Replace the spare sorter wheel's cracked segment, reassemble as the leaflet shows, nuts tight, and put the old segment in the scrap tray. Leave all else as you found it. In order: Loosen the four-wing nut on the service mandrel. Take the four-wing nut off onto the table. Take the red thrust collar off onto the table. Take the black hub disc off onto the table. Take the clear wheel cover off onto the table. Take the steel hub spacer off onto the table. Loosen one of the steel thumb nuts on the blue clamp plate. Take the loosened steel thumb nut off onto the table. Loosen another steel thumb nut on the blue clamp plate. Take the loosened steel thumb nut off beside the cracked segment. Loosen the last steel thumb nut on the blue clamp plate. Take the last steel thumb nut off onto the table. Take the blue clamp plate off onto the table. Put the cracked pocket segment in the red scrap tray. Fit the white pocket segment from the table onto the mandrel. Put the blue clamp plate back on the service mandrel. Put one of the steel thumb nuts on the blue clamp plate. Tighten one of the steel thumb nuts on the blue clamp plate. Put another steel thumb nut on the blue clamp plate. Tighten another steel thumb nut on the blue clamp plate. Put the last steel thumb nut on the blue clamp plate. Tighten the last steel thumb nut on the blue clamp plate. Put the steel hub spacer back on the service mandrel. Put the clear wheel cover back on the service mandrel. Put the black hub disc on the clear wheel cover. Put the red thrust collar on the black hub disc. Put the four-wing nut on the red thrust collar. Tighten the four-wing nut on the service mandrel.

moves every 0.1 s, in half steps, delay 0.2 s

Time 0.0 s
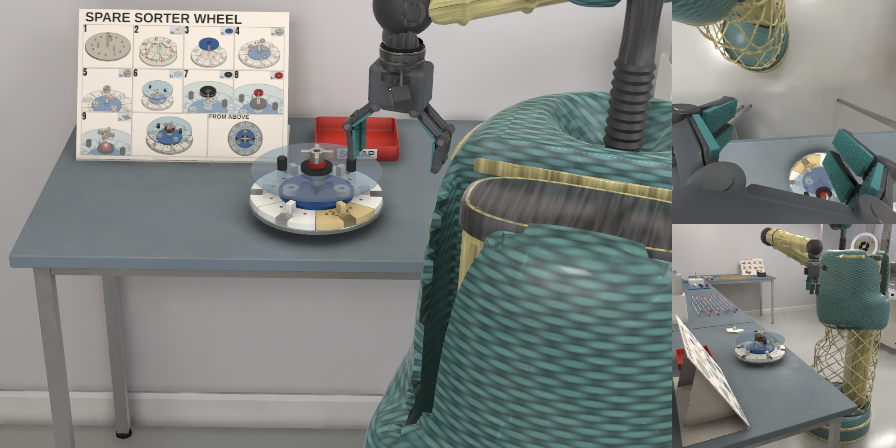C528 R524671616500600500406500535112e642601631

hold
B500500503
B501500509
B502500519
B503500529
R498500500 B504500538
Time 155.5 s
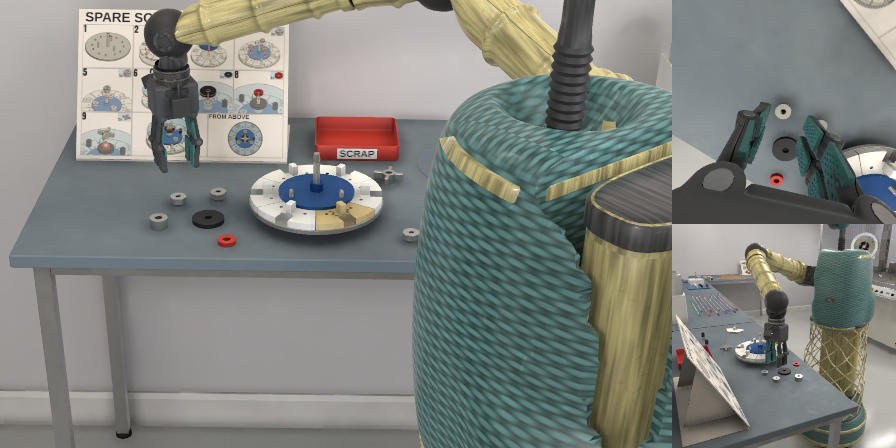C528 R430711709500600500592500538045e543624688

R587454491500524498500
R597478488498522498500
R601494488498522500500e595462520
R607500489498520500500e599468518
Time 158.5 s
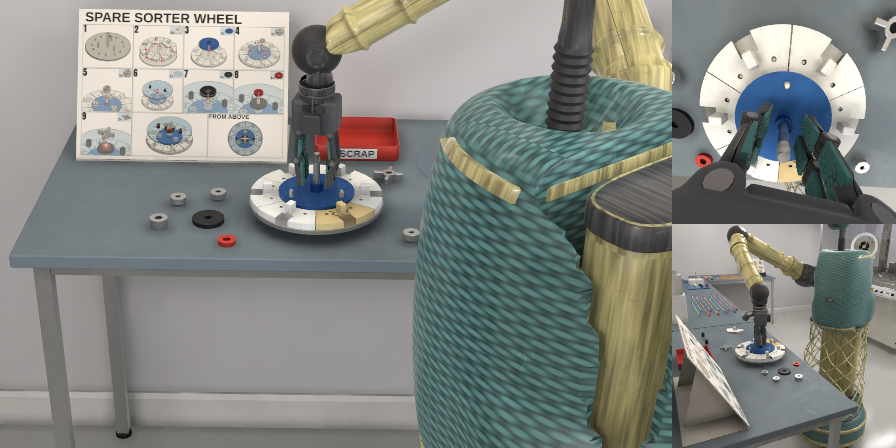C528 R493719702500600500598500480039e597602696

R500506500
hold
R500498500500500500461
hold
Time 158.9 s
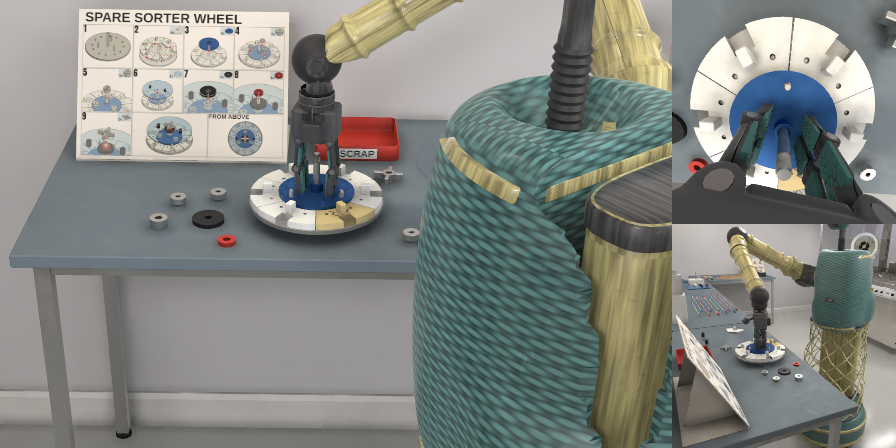C528 R493722702500600500598500480039e595604697

hold
hold
hold
hold
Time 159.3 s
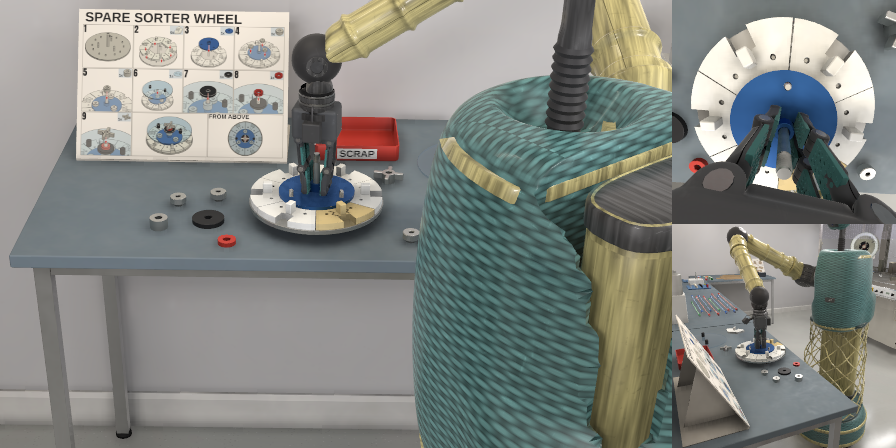C528 R493722702500600500598500480020e596604697

R500484500e510498501
R500464500
R500440500
R500424500
R500416500e525468484
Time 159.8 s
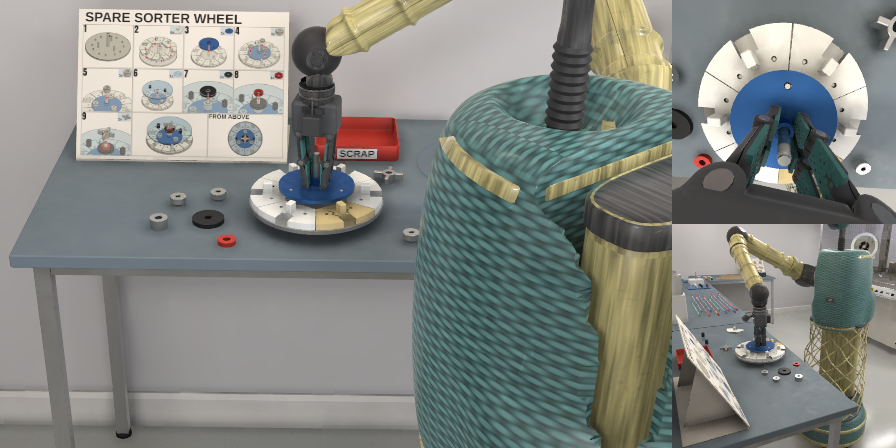C528 R493718702500600500598500480020e597603697

R504418500e527472486
R520428502500500500500e539474487
R544444504e557480489
R574468506e581492493
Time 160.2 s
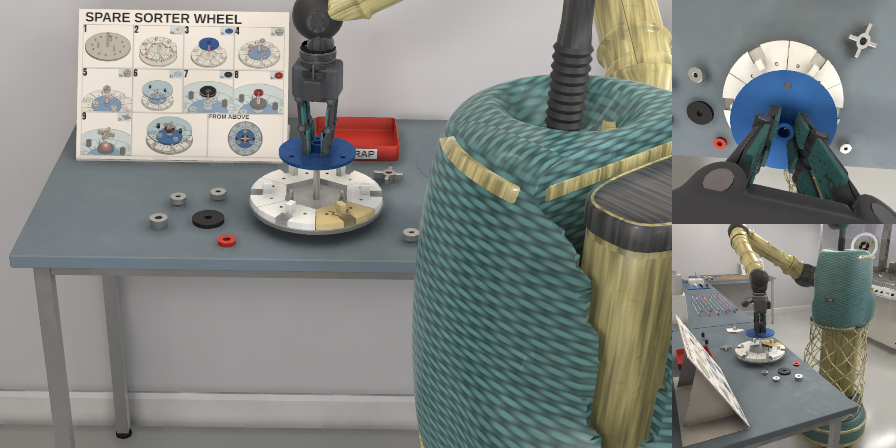C528 R494701702500600500598500480020e602596693

R596488510e597502494
R605498511e605510493
R610498509e609516489
R610496509e612520485
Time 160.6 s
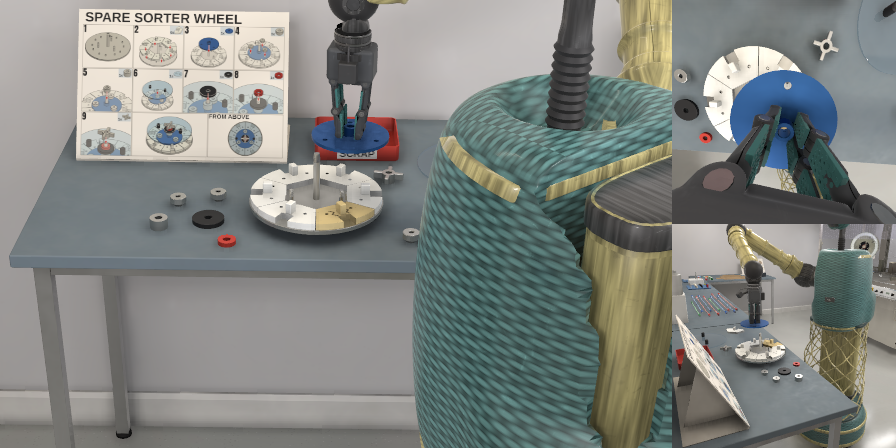C528 R511695704499600500598501480020e619594691

R610502509e610526483
R606520509e604536485
R596540508e589544487
R568568506e554544499
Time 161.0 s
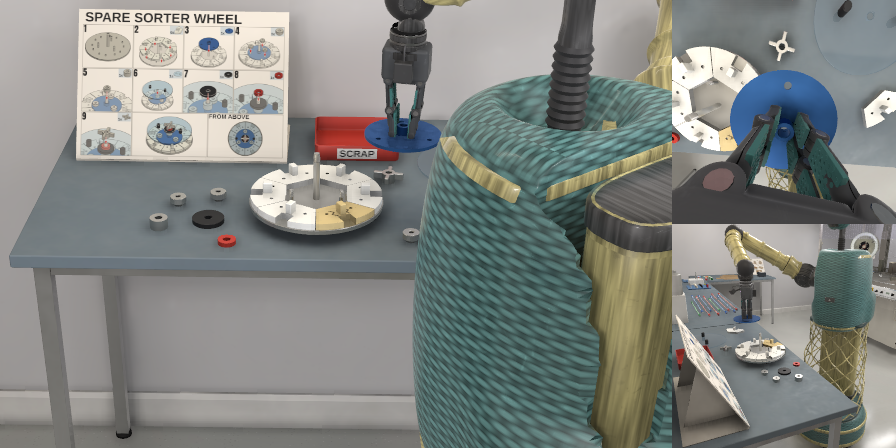C528 R534696706499600500598501480020e643599689

R540592503e519540512
R516604501e490534521
R504604498e476532526
R500588498e474526524
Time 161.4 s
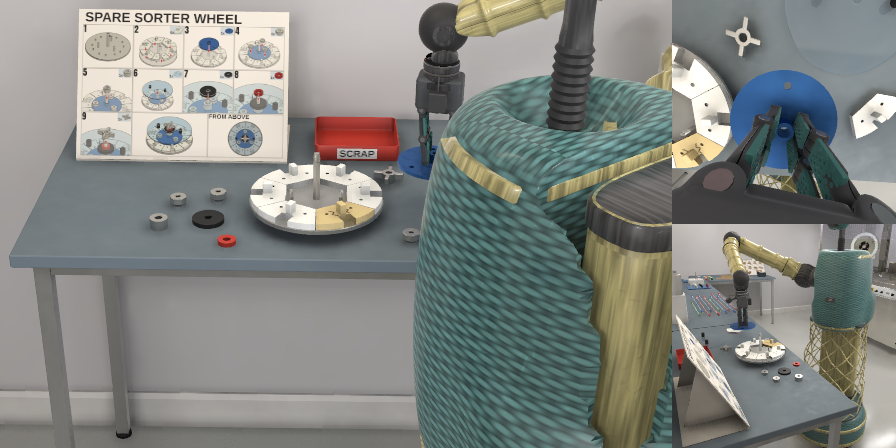C528 R547713708500600500598500480020e656608688

R500568498e478522518
R500542498
R500524498
R498510500
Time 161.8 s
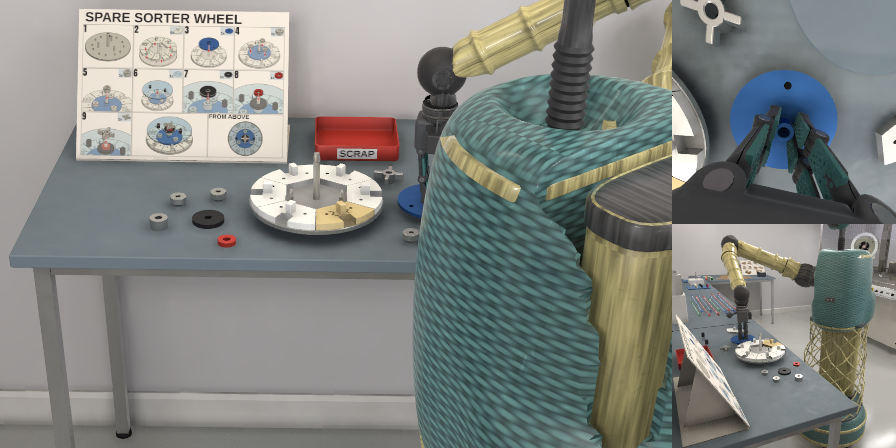C528 R547731708500600500598500480020e651614693

hold
R498498498
R498498498
R498500498500500500519
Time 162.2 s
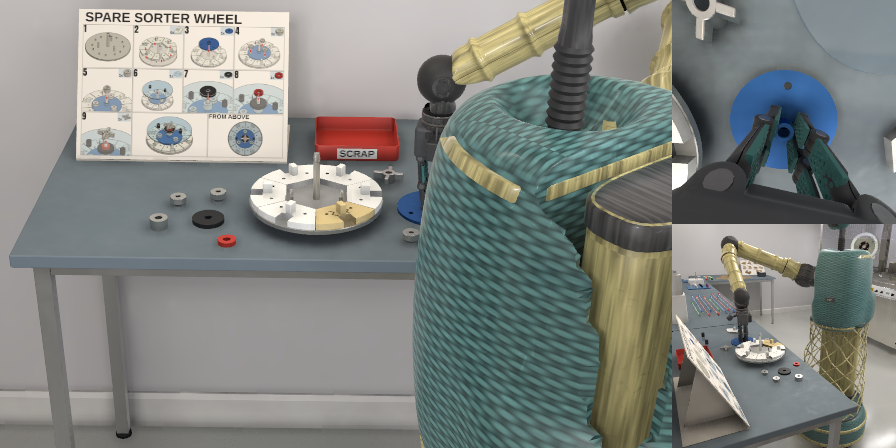C528 R547733708500600500598500480020e650615694

R500500500
hold
hold
hold
hold
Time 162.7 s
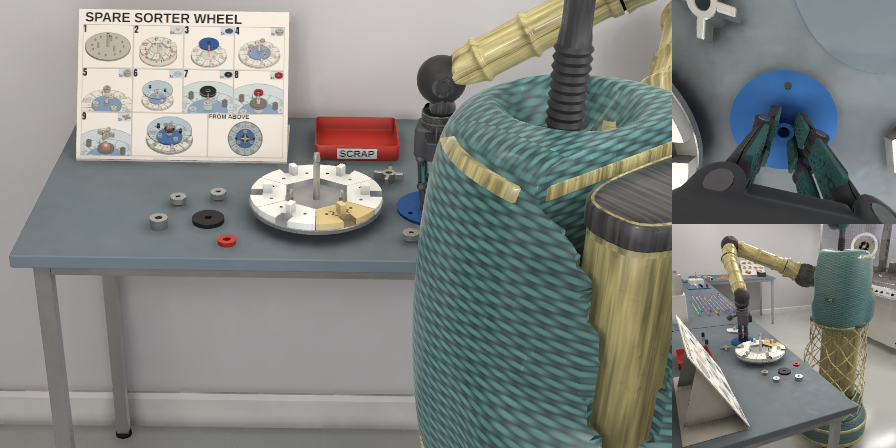C528 R547733708500600500598500480020e650615694

hold
hold
R500482498
R500462498500496500500
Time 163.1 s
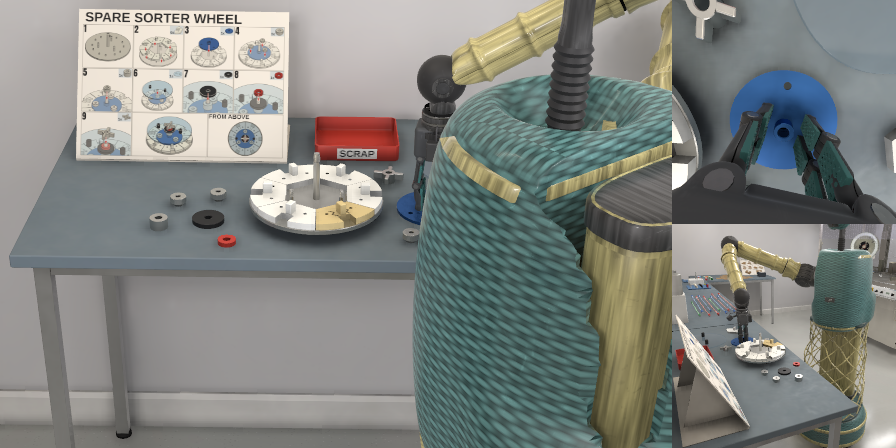C528 R547733708500600500598500480039e650615694

R498430500500488500500e528482482
R498406498500480500500e530480478
R494394496500474500500e526472476
R485394491500472498491e512468479
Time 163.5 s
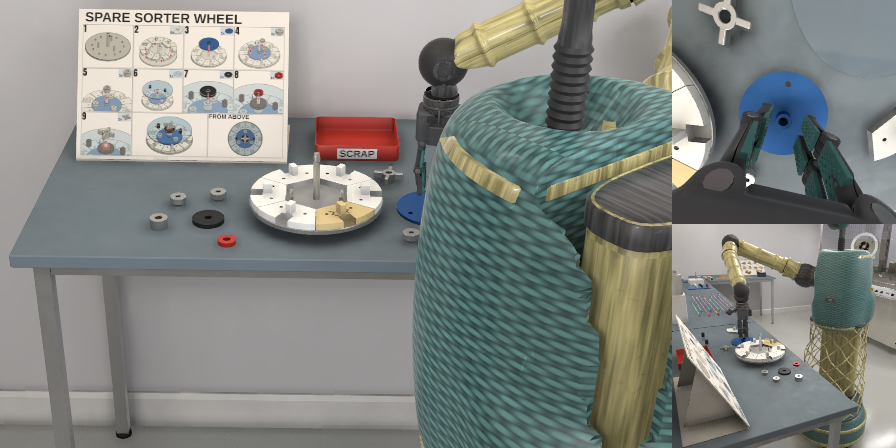C528 R547722708499600500599500486039e653613692

R462408475500470498500e483464489
R437428459500468498500e454458498
R418458447498468498500
R411484440498470500500
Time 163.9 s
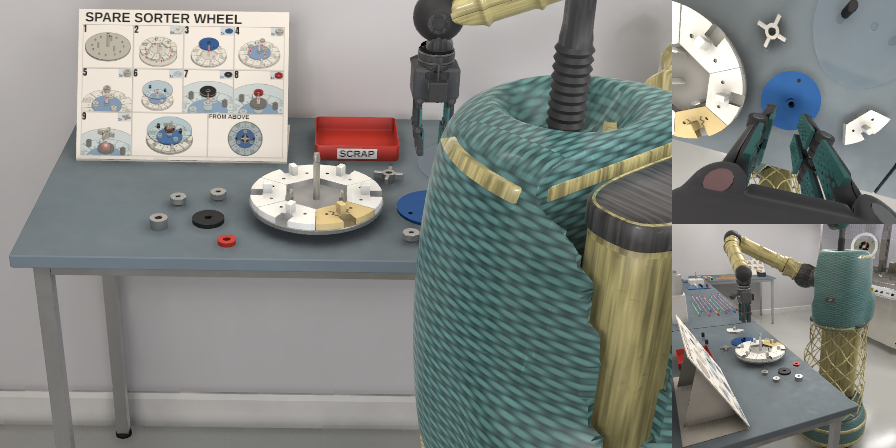C528 R542702704499600500600500507030e656606688

R407496438500474500500e404470516
R407500436500474502500
R407502438498474502500
R412506443498476502500
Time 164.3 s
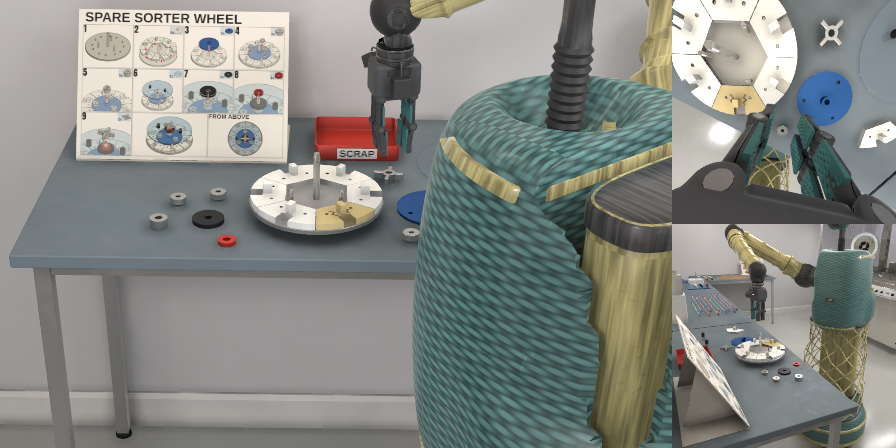C528 R523698691501600501596499528030e637598690

R431526456500476502500e421502511
R458550472500478502500e444520517
R483558489498484502500e466528517
R498552498500492502500e483522513
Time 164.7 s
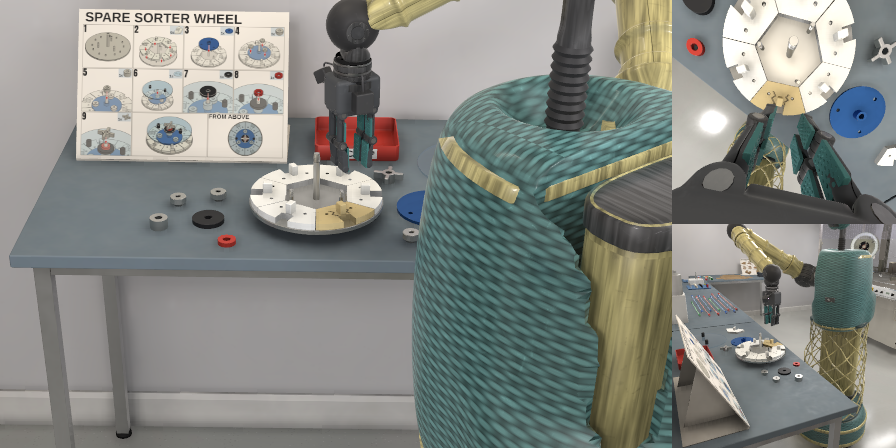C528 R507701681501600501589499545030e617594692

R500534498e493516509
R500516498
R500504500500500500500
R502502500
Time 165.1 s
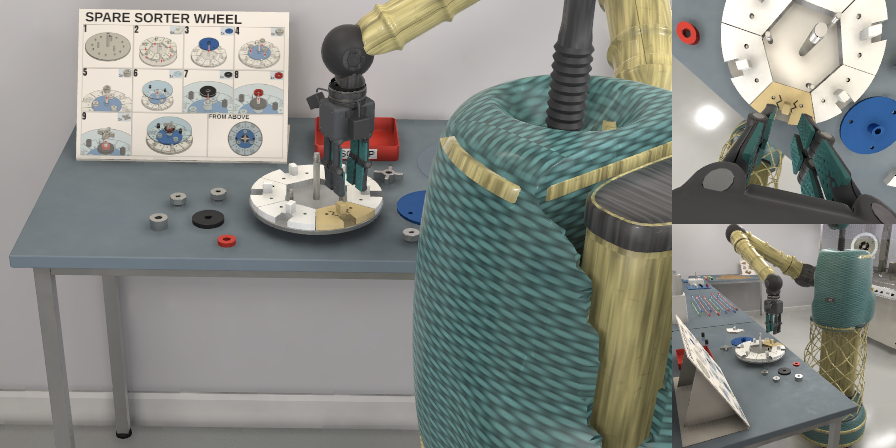C528 R506711680500600500587500550030e611599695

hold
hold
hold
R500512500
R500526498
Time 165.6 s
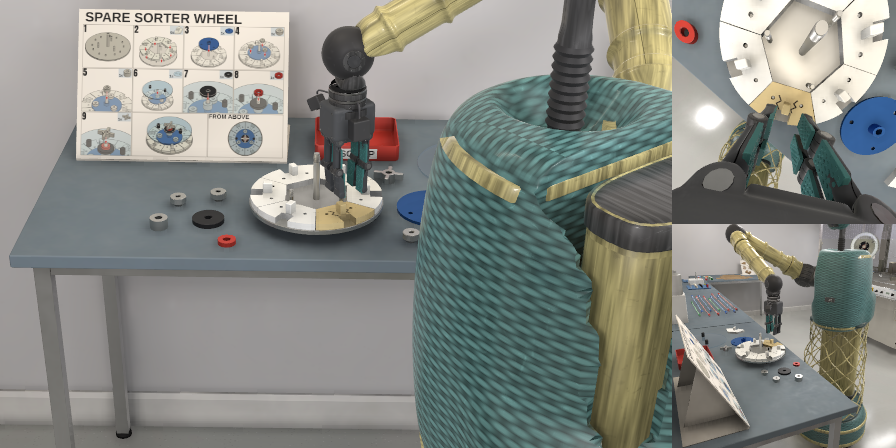C528 R506711680500600500587500550030e611599695

R500542498
R500552500
R500544500
R500528500e493518509
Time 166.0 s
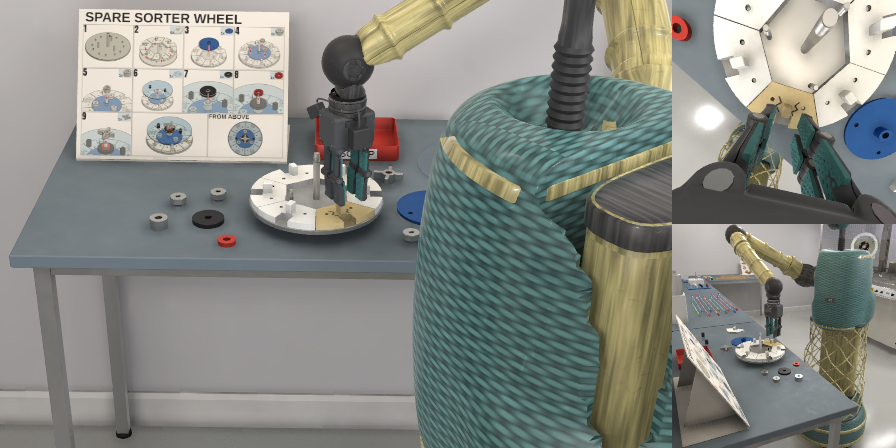C528 R506717680500600500586500550030e609601696

R500514498e500514506
Re502504502
hold
R498498500500500500470
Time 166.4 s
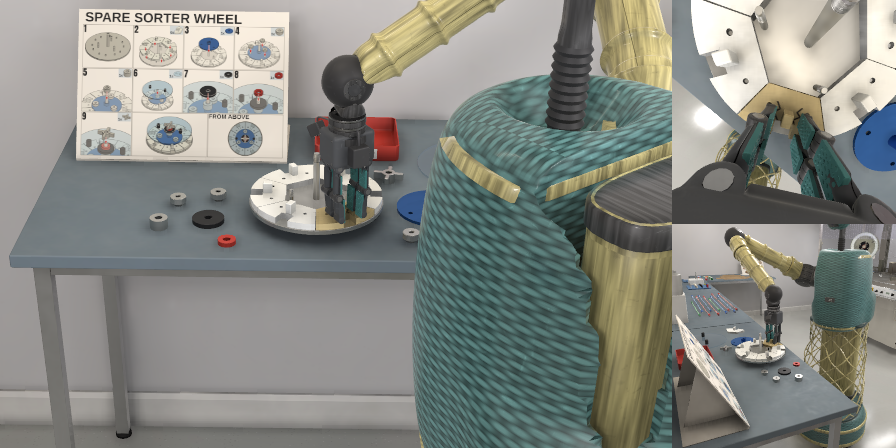C528 R506724680500600500587500550030e607604698

hold
hold
hold
hold
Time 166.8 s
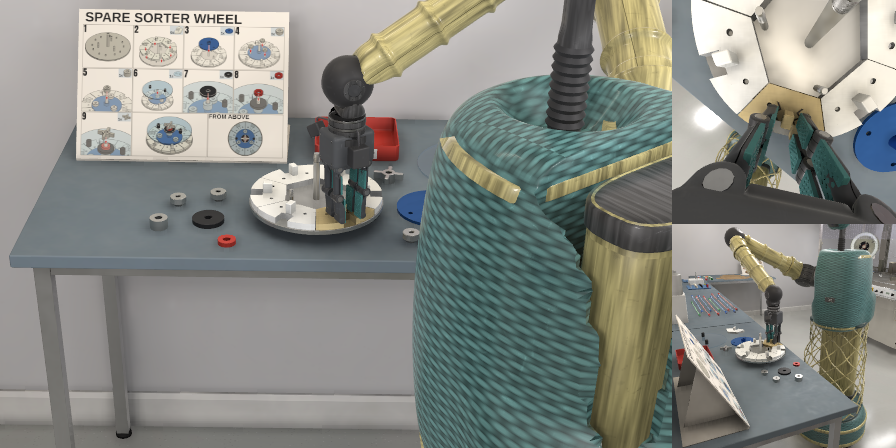C528 R506724680500600500587500550018e607604698

hold
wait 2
R500482498
R500462498500502500500
R500434500500512500500
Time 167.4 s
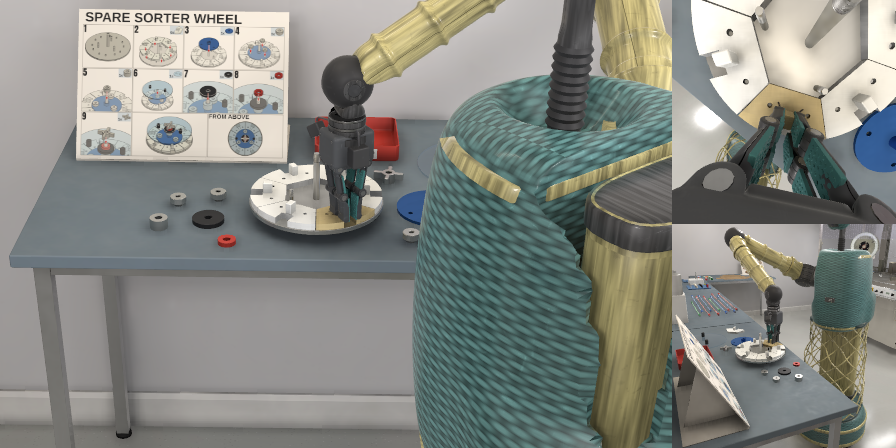C528 R506724680500600500587500550011e607604698

R500414502500526500500e528460478
R499404510500552500500e530452472
R502410522500576500500e525448468
R503438554500586498500e516462475
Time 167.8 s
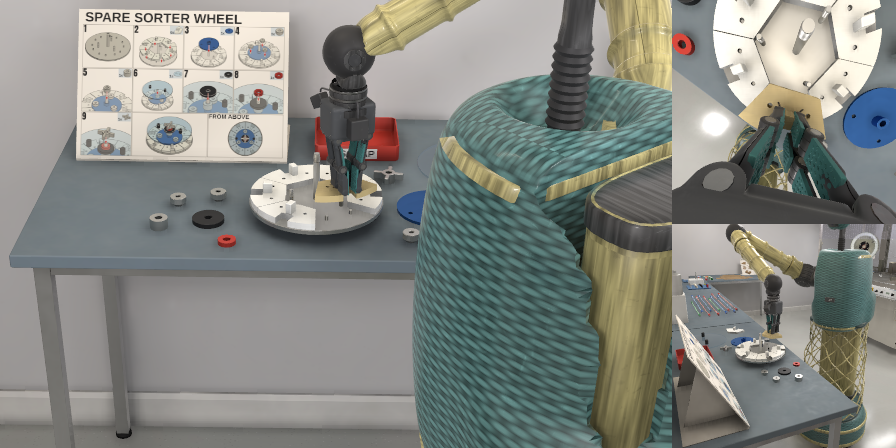C528 R506708680500600500593500537011e611598694

R505470589500588498500e507480485
R503492609500588500500e500492494
R505498613502586500500e494494498
R507500609502582498500e486496499
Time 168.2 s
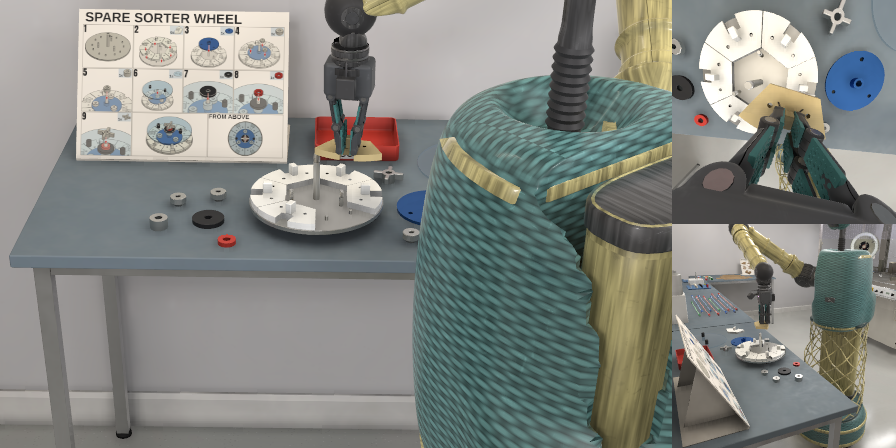C528 R507697695500600499597500474011e615590689

R505500609502582498500e480498498
R505500613504584500500e476498500
R505500613504584500500e472500502
R505500611502584500500e466502503
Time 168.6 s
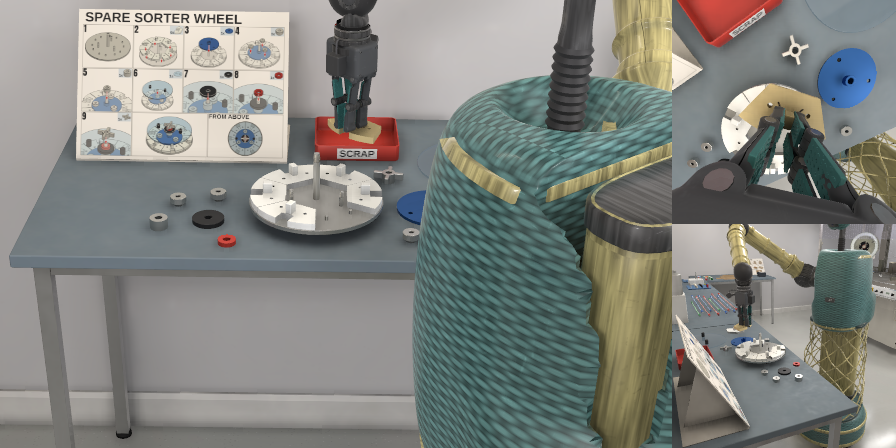C528 R508697718500600499563499422011e613590689

R505500611502584498500e459506505
R505500611502582498500e455510506
R505500613504584500500e453516508
R505500611504584500500e449520510
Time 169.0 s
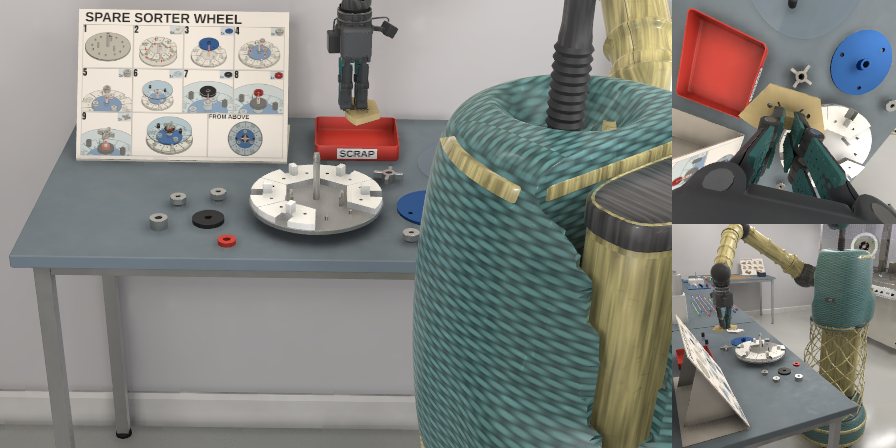C528 R509697743500600499505499400011e606591690

R507502611502584498500e443526513
R503508609502586498500e439536515
R504522601502592498500
R504556575504596498500
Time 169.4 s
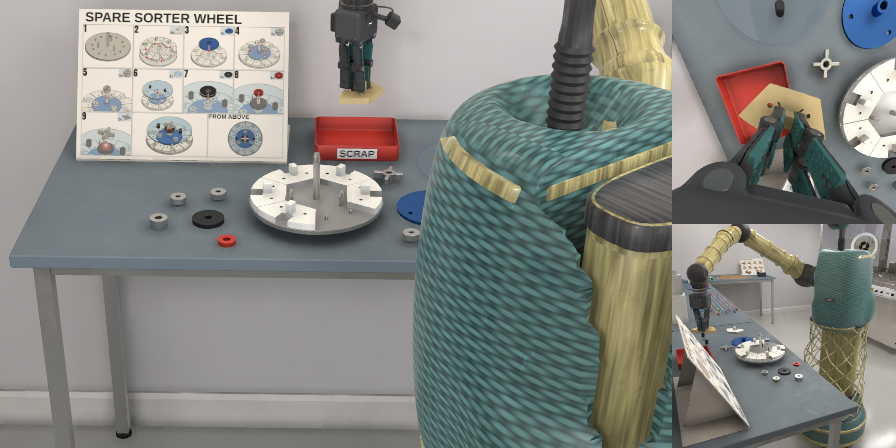C528 R511697767500600499445499417011e596596693

R500584544504594500500
R500598518504586500500
R500598504502572500500e465538511
R500588498502542500500e477538512
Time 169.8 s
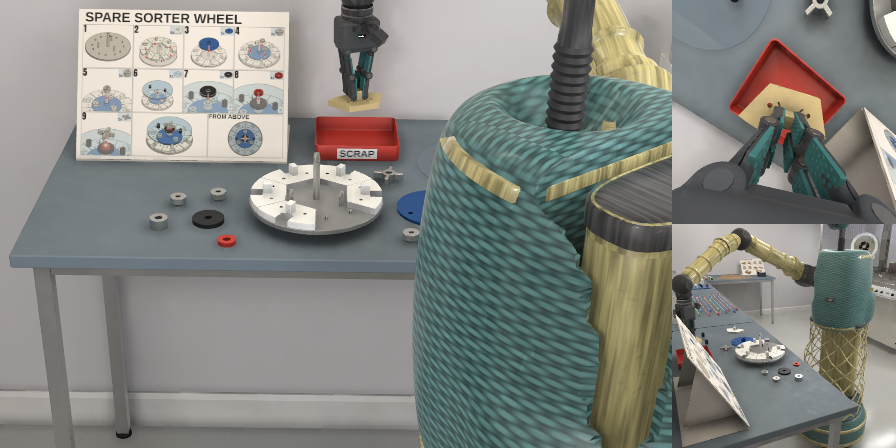C528 R511711782500600499404500472011e583605696

R498572496500516500500e485534511
R500548496e491526509
R500526496e498516506
R500512498
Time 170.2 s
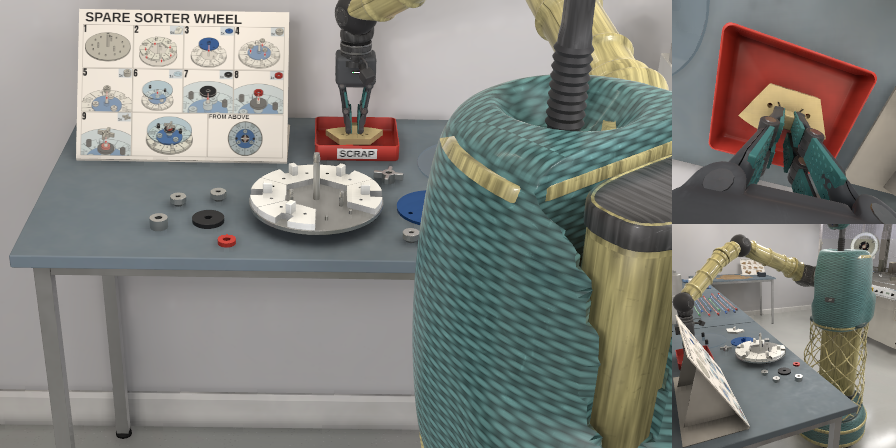C528 R511728782500600499400500499011e577614698

hold
hold
R500502498500500498519
hold
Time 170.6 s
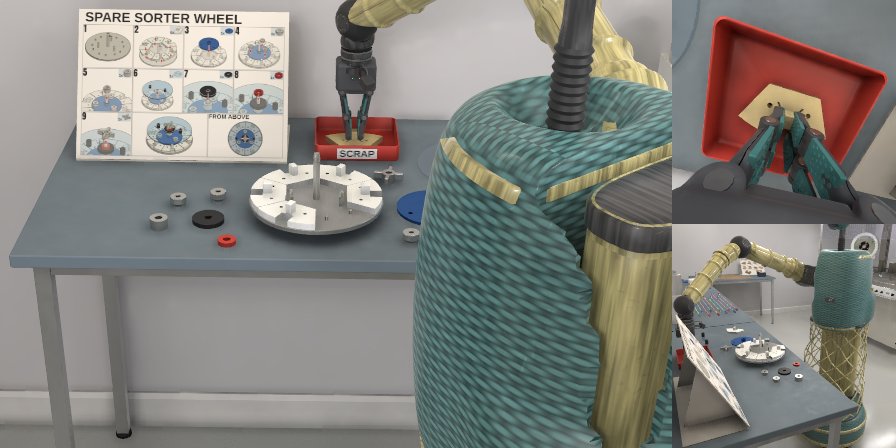C528 R511730782499600500400499499011e577616699

hold
hold
hold
hold
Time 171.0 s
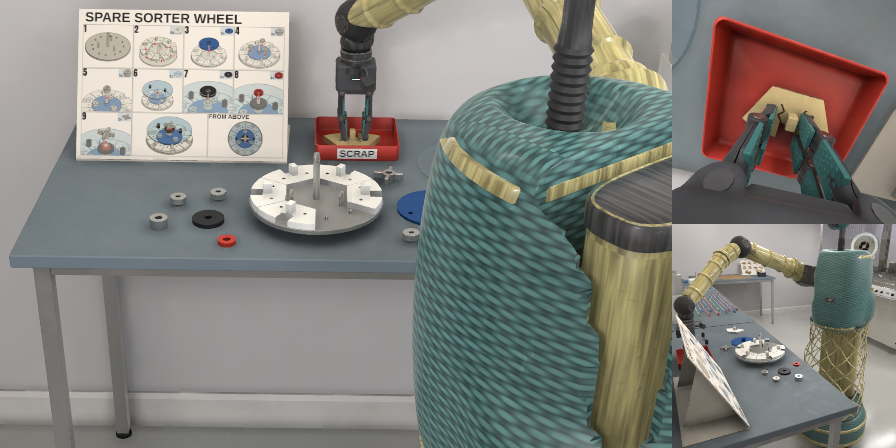C528 R511730781500600500400500499030e576615699

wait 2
R498484500
R498464500500502500500
R500434500500514500500
R504414494500528500500
R518416481500540500500
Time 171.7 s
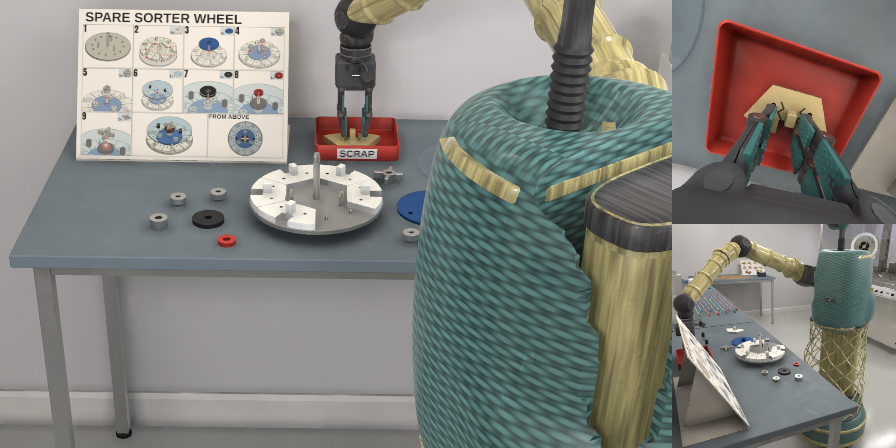C528 R511727782500600500400500500030e576613698

R537438465500548500500e531426470
R559466447500550500500e543422467
R576488436500550498500e545424464
R582498431500550498500
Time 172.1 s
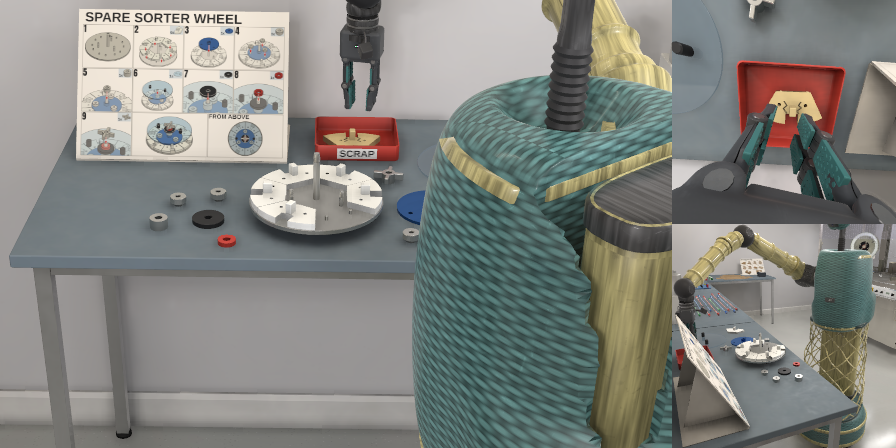C528 R515711778499600500404499527030e580600692

R582498427498550500500
R580496426498550500500
R582498429498550498500
R580498428498548498500e526442454
